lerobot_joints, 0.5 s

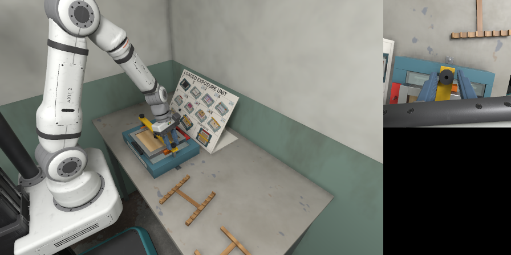R joints -15 18 134 -34 31 -66, 438 35 127, 10 -27 -96, -93 -36 0, 35. Torso joints 531. Base. Camera 164 -589 735, 40 68 -61, 86 -52 -1
{"j1.pos": -15.1, "j2.pos": 18.3, "j3.pos": 133.8, "j4.pos": -34.4, "j5.pos": 30.7, "j6.pos": -65.9, "grip.pos": 31, "t1.pos": 531.5, "forward.pos": 0.0, "left.pos": 0.0, "turn_left.pos": 0.0}

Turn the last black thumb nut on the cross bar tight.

{"j1.pos": -5.3, "j2.pos": 18.4, "j3.pos": 131.5, "j4.pos": -0.4, "j5.pos": 29.9, "j6.pos": -105.4, "grip.pos": 32, "t1.pos": 531.5, "forward.pos": 0.2, "left.pos": 0.0, "turn_left.pos": 0.0}
